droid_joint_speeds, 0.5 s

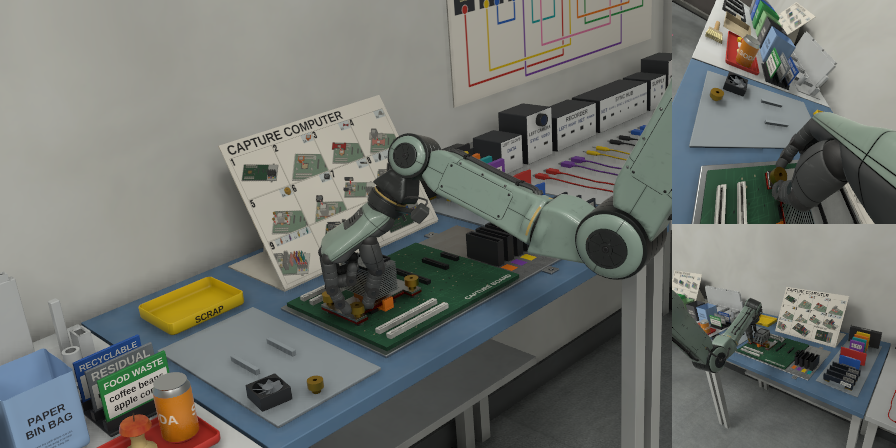R joints -12 20 90 23 -81 -40, 637 208 854, 1 -2 -100, 59 80 -1, 8, tips 15 36 149, 25 72 150, 8 54 84, -14 50 75. Torso joints 658. Base. Camera -389 1007 1493, 74 -56 -36, -63 -76 -11

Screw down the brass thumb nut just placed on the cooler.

[0.00, 0.00, 0.00, 0.00, 0.00, 0.00, 0.87, -0.003, -0.032, 0.007, -0.005, 0.034, 0.008, 0.000, 0.000, 0.000, 0.000, 0.000, 0.000, 0.000, 0.000, 0.000, 0.000]
